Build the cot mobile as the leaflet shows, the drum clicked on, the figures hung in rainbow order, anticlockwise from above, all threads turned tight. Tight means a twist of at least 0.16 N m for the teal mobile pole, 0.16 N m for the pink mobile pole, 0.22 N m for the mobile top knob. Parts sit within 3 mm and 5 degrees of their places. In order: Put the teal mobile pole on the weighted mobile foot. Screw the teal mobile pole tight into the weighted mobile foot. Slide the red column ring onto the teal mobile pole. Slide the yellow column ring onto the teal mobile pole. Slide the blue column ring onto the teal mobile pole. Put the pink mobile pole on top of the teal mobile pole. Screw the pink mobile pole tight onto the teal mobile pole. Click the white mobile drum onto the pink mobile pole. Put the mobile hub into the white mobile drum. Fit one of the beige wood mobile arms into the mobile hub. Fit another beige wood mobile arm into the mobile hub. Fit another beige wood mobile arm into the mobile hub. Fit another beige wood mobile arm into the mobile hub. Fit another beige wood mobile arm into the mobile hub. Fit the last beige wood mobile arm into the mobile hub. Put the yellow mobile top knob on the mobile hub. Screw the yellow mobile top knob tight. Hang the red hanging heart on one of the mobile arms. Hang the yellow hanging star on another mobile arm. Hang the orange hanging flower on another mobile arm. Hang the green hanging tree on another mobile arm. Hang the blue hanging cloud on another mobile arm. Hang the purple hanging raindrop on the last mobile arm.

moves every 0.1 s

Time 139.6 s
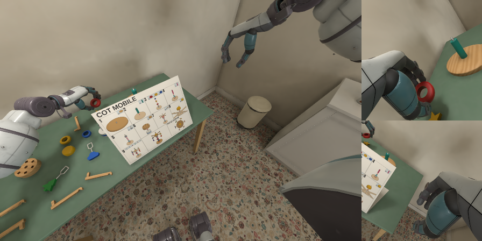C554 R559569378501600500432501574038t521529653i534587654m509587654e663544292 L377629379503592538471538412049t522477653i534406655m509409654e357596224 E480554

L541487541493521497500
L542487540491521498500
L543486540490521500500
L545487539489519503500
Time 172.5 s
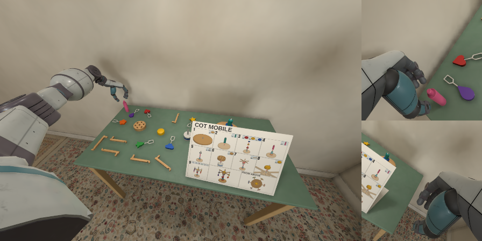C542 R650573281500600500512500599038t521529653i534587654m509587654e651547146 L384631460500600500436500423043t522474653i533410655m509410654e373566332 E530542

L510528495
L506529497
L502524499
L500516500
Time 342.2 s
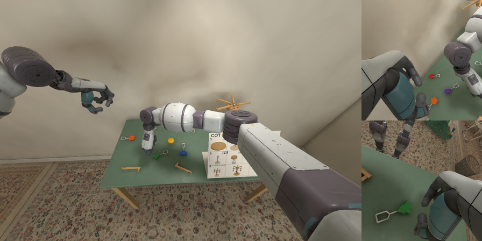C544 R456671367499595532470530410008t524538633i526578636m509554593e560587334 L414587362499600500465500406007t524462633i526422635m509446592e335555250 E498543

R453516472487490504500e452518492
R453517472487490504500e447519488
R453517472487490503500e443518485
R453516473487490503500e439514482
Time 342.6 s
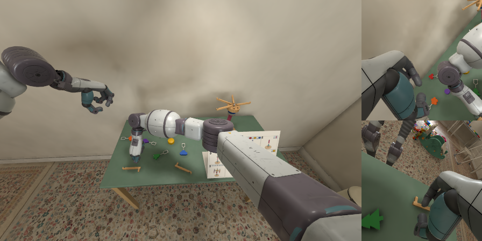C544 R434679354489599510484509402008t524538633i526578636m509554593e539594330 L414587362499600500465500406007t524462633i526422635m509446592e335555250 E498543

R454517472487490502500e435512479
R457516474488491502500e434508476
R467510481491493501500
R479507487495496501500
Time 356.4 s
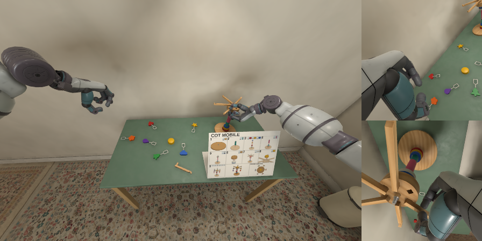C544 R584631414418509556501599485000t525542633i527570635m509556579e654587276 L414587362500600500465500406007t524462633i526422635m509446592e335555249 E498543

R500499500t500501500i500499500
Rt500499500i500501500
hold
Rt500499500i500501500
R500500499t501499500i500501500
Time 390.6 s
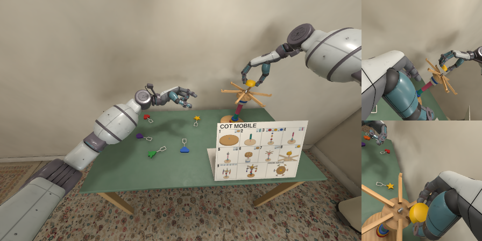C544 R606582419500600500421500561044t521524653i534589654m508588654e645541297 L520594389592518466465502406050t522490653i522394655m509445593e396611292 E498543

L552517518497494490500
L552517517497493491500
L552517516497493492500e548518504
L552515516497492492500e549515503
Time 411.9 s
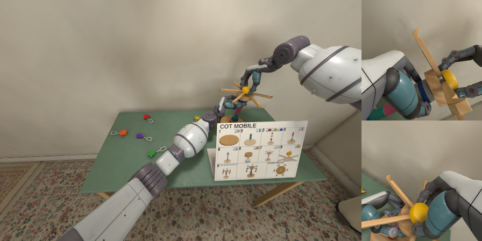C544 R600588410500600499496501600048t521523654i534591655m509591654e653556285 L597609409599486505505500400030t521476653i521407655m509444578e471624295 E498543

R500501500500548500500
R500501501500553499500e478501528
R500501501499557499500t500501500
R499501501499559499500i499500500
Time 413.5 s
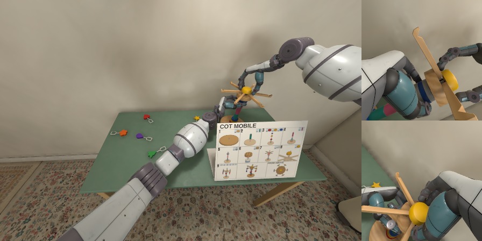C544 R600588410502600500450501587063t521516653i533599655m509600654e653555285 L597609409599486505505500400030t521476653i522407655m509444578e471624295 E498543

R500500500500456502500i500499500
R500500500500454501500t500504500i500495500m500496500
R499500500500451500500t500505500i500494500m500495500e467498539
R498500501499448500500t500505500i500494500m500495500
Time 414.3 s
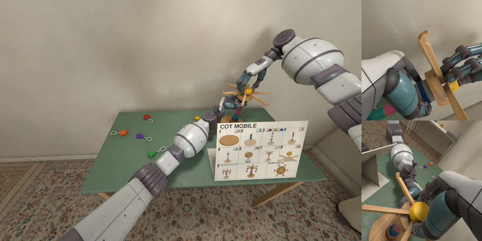C544 R600588410500600501402500480049t521523653i534592654m509592654e627553312 L597609409599486505505500400030t522476653i522408655m509444578e471624294 E498543

Rt501508499i500494500m500497499
Rt501510498i500493499m500496499
Rt501509499
R500499499500507500500i499494499m500496500
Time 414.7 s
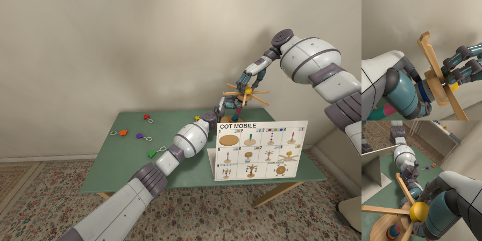C544 R600589410500600500402500478045t521525653i534590654m509590654e626552313 L597609409599486505505500400030t522476653i522408655m509444578e471624295 E498543

R500499499500527500500t502507499e530507476
R501499499500545500500t502506500i499495500m500498500
R502498499500553501500t502504500i499496500m500499500
R501498499501552501500t501502500i500497500m500501500e545506452
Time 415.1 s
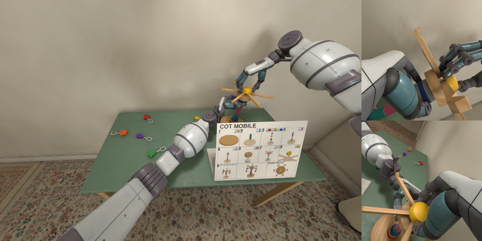C544 R600589410502600499404502529045t521525653i534590655m509590654e639556301 L596609409599486505505500400030t522476653i522407655m509444578e471624295 E498543

R500499499501549501500t501501500
R499499499501546501500i499497499
R499499499501544501500t501501500i499498499
R500499499501543501500
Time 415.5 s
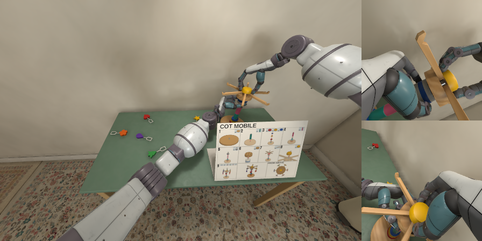C544 R600588410501600498441502581046t520523653i534590655m509590654e651555287 L597609409599486505505500400030t522476653i522407655m509444578e471624295 E498543

R500499500502543501500t502501500
R499499500501543500500
R499499500501544500500
R499500500501545500500
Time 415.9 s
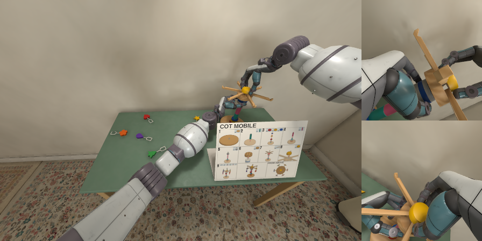C544 R600588410500600499497501600047t521522653i534590654m509590654e653554284 L597609409599486505505500400030t522476653i522407655m509444578e471624295 E498543

R499500500500549499500t502503499
R499500500500553499500t502504499m500499500
R498500501500557499500t501503500i500499500e468502538
R498500501500559499500t500500501i500499500m500501500
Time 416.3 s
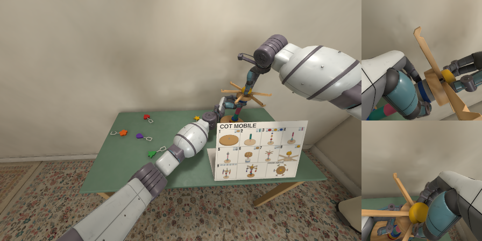C544 R600589410499600500564501577047t520522653i534590654m509590654e646556294 L597609409599486505505500400030t522476653i522407655m509444578e471624295 E498543

R498499501499543498500i500501500
R498500501499501498500t501500500i500502500m500502500e497499503
R500500500499462499500t502499500m500502500e525494475
R502500499500444500500i500502500m501502500
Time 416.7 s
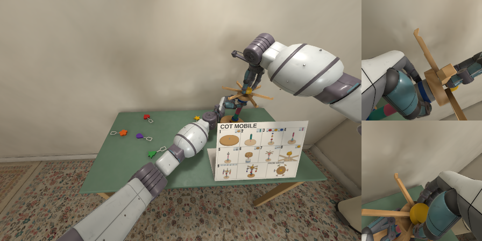C544 R600588410500600499573500569050t519521654i534591654m508591654e643556297 L597609409599486505505500400030t522476653i522407655m509444578e471624295 E498543

R501499499501442500500t502496500i500504500m501506501e532495463
R499499500501446501500t501495500i500507500m500509501e526493468
R499499500501450501500t501497499
R500500500501454501500m500507500
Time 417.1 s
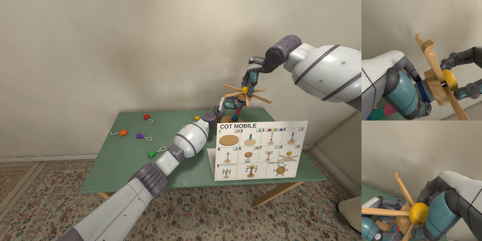C544 R600588410501600499506501600061t520516653i534597654m509598654e653554286 L597609409599486505505500400030t521476653i522407655m509444578e471624295 E498543

R501500500501456502500t501501500e505500493
R500500500500457502500
R499499501500457501500
R499500501500458501500m500498500
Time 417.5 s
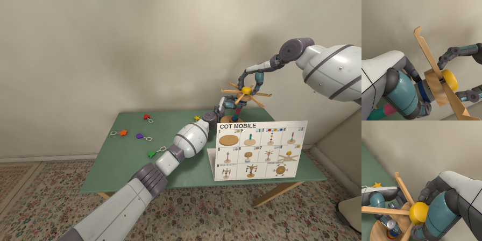C544 R600589410501600500448501586063t521517653i534598654m509602654e653554286 L597609409599486505505500400030t521476653i522407655m509444578e471624295 E498543

R500500500500458501500t500501500i500499500m501500500
R500500500500456501500t500505500i500496500m500496500e476502530
R499500500500452500500i500495500m500493500
R499500500499449500500t500505500i500495500m500490500
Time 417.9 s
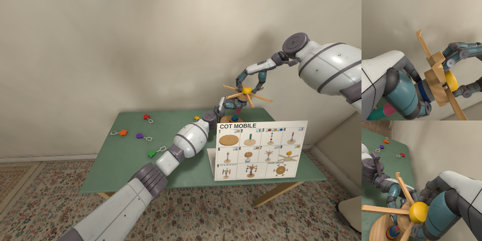C544 R600588410500600501408500540056t521521653i534595654m509598654e644556296 L597609409599486505505500400030t521476653i522407655m509444578e471624295 E498543

R498500500499445499500t500504500i500496500m500495500
R498500500499451499500t500499500i500500501m500501500e449483546
R498499499499471499500t500503499i500499500m500501500
Rt501508498i500496499m500497499
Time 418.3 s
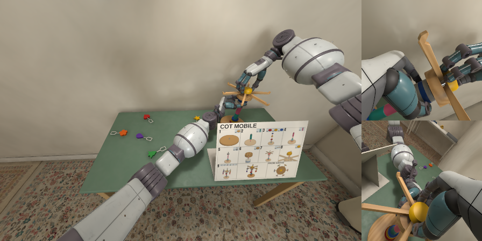C544 R599588410499600501402499479051t521522653i534593655m509594654e627552312 L597609409599486505505500400030t522476653i522408655m509444578e471624294 E498543

Rt501511498i499494499m500494499
Rm500495499
Rt501510499i499494499
R500499499499507499500i500493499
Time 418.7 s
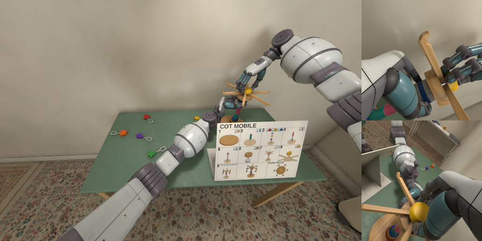C544 R599589410500600500402500478046t521525653i533592655m509591654e626551312 L597609409599486505505500400030t522476653i522408655m509444578e471624295 E498543

R501499499500527499500
R502499499500546500500t502510499e547513459
R502498498500553500500
R501498499501552501500t503507499i499496499m500499500
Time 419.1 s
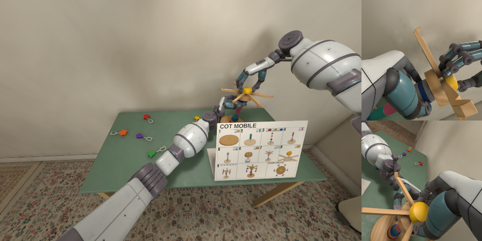C544 R600589410501600499404502529046t520525653i534592655m509591654e640555300 L597609409599486505505500400030t522476653i522407655m509444578e470624295 E498543

R499499499501549501500t503505499e537500458
R499498499501546501500t503504500i499497500m500500501
R499498499501543501500t503505500i499496500
R499499500501542500500t503507499i499495500m500499500
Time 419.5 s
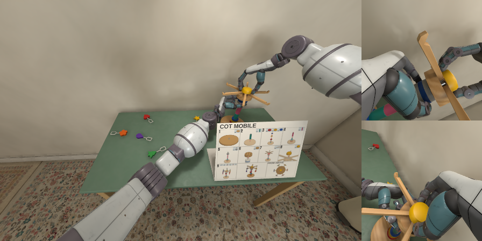C544 R600589410501600499435502576047t520524653i534592655m509591654e652554287 L597609409599486505505500400030t522476653i522407655m509444578e471624295 E498543

R498499499501542500500t503506499i499496499e508501489
R498499499501542500500t503504499i500497499e501511496
R498499500501544500500t503503500i500498500m501500500
R498499500501546499500t503504500
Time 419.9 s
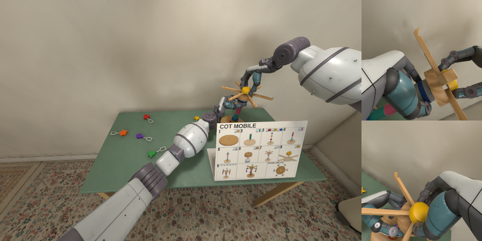C544 R600589410499600499495501600047t520524653i534591654m509591654e653557284 L597609409599486505505500400030t522476653i522407655m509444578e471624295 E498543

R498499500500549499500t503508499i499496499m500498499
R497499501500553499500
R498499501500557499500t502505500i500498500m500499500e469502537
R498499501500559499500t501501500i500500501m500500501
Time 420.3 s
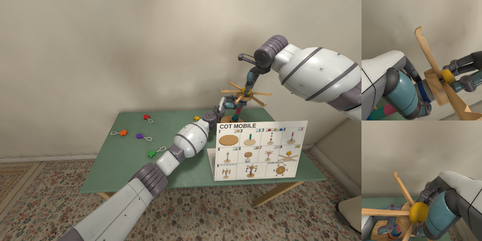C544 R600589410498600500562501578046t520524653i533591654m509590654e645558294 L597609409599486505505500400030t522476653i522407655m509444578e471624295 E498543

R498499501500547498500t501499500i500501500m500501500
R497499501499508498500m500502500e491499509
R499499501499469498500t502499500i500502500
R501499500500449499500m501502500
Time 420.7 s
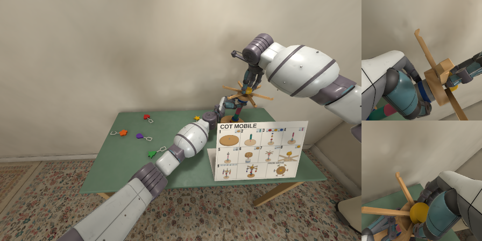C544 R600589410500600499576501565050t519522653i533592655m508591654e642558298 L597609409599486505505500400030t522476653i522407655m509444578e471624294 E498543

R500499500501445500500t502496500i500504500m501505500e533496463
R499499501501446501500t502494500i500506500m501509500
R499498501501447501500t502494500m501509501e523491472
R499498500501451502500t502495500m501508501
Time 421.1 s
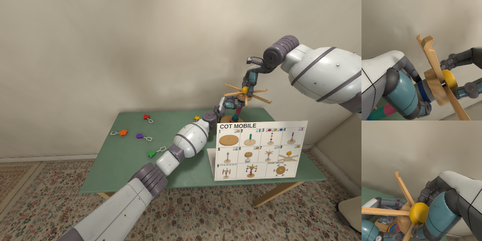C544 R600589410502600498521501598059t520518653i533597655m509597654e652556286 L597609409599486505505500400030t522476653i522407655m509444578e471624295 E498543

R499498500501455502500t503497500
R499499500501457502500t502499500
R499499500501458502500m500501500e496502505
R499499500500458501500t501502500i500499500
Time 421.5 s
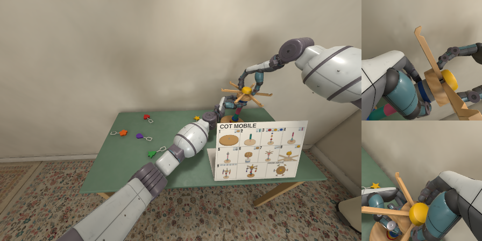C544 R600589410501600500452501588066t521514653i533599655m509603655e653556285 L597609409599486505505500400030t522476653i522407655m509444578e471624295 E498543

R499500500500457501500t500506500i500495500m500495500
R499501500500455500500m500491500
R500501500500453500500i500495500m500489500
R499501500500449500500t499504500i500496500m500495500e461493543
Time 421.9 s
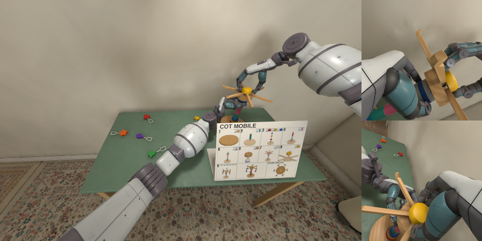C544 R600588410500600501410500543056t522519653i533594655m509595655e644558296 L597609409599486505505500400030t521476653i522407655m509444578e471624295 E498543

R498501500499458500500t499504500m500496500
R499501499499477499500
R500500499499493499500t500499500
Rt500503500i500498500m500499500
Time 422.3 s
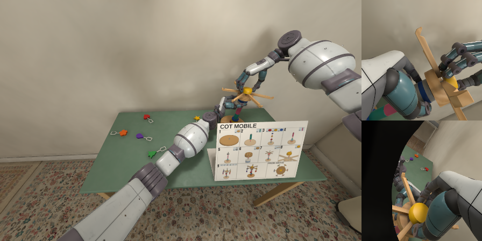C544 R600588410499600501400499506050t521521653i533591655m509591655e635555305 L597609409599486505505500400030t521476653i522407655m509444578e471624295 E498543

Rt501507499i500496499m500497499
Rt501513498i500493498m500494498
R499501499499503499500t501520497i499489498m500490497
R500500499500507499500t502525495i499487498m500489497
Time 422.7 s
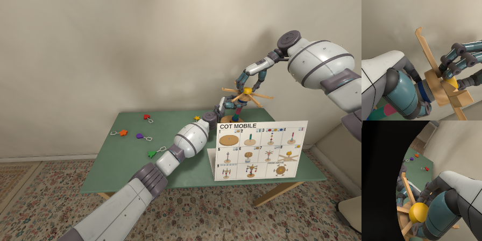C544 R599589410500600500400500507045t521523653i534589654m509589654e635556305 L597609409599486505505500400030t521476653i522407655m509444578e471624295 E498543

R500500499500517499500
R500500499500527500500t503526494i498486497m500489497
R500500499500533500500
R500499499500534500500t504526494e527500471
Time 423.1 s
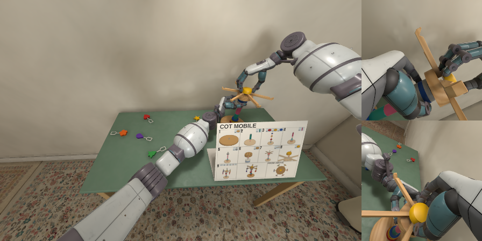C544 R599589410500600499408500539044t519524653i534588654m509588653e642558297 L597609409599486505505500400030t521476653i522407655m509444578e471624295 E498543

R500499499500534500500
R500499499500533500500
R500499499501526500500t506526494
R499499499501517499500
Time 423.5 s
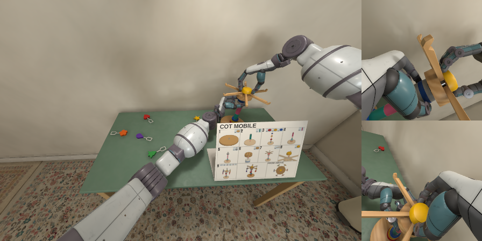C544 R599589410500600499430500572044t519524653i534588654m509588653e650557288 L597609409599486505505500400030t521476653i522407655m509444578e471624295 E498543

R499499499500512499500
R499499500500512500500
R499499500500512500500
R499499499500512499500
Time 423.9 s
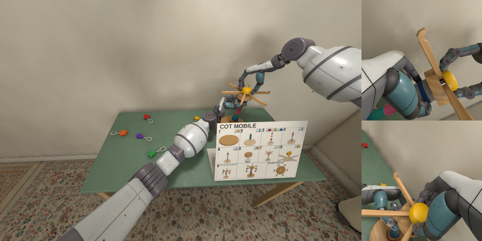C544 R600589410500600500446499584044t520524653i534588654m509588654e652557285 L597609409599486505505500400030t522476653i522407655m509444578e471624295 E498543

R499499499499511499500
R499499500499511500500
R499499500499511500500e502496498
R500499499500499500500t507526494
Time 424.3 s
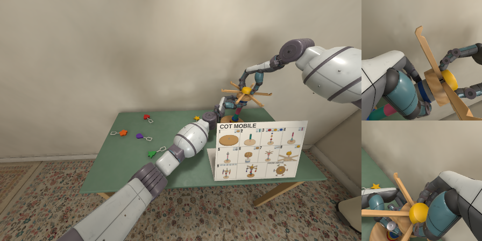C544 R600589410500600500459500591044t520524653i534588654m509588653e653556284 L597609409599486505505500400030t522476653i522407655m509444578e471624295 E498543

hold
hold
hold
hold
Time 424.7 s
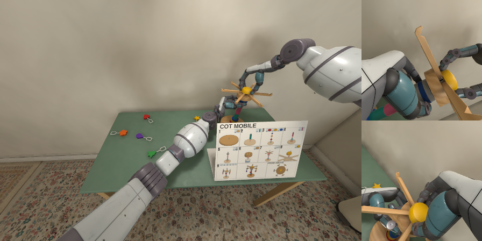C544 R600589410500600501455499589044t522524653i534589654m509587653e653556284 L597609409599486505505500400030t522476653i522407655m509444578e471624295 E498543

R498499499499509499500
R498498499499516499500 Lt502486498i502518497m500500501
R498498499499514499500 Lt502478495i503526494
Lt502477495
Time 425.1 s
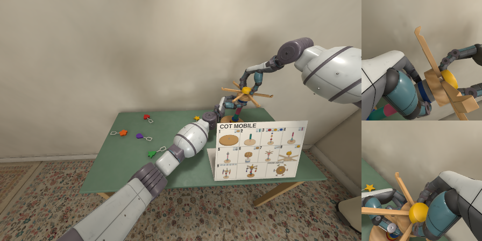C544 R600589410500600500469500595044t522524653i534589654m509587653e654555284 L597609409599486505505500400029t522475653i522408655m509444579e471624295 E498543

Lt502475494i504528493
Lt502475495
hold
Lm500500499
hold
L499499500
L498499500
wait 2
